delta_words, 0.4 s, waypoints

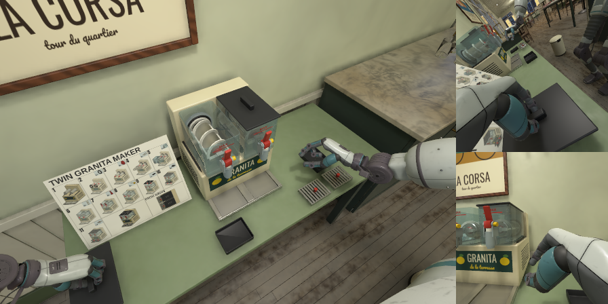R 295 710 575, -74 66 11, -29 -47 83, 9, tips 21 38 153, 23 80 155, 9 54 93. L -451 792 165, 0 100 0, -86 0 -51, 12, tips 21 -40 153, 34 -72 154, 9 -73 154. Base. Camera 869, -2 75 66, 100 2 0

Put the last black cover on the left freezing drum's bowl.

Rt500500500i500499500m500500500 L right 70 up 103 away 72 tipaway 0 close 12t502476491i498511496m499512495 B500500500
